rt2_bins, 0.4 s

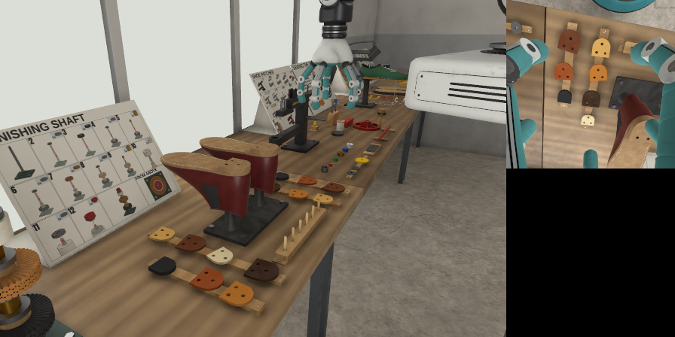R 460 13 285, 0 0 -100, 43 90 0, 127, tips 0 -73 147, 67 -22 147, 41 57 147, -41 57 147, -67 -22 147. Camera -109 771 464, 70 -61 -37, -66 -75 -1

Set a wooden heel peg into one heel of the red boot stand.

0 103 161 95 128 127 68 99 128 136 128 117 132 128 121 119 128 135 119 128 139 132 128
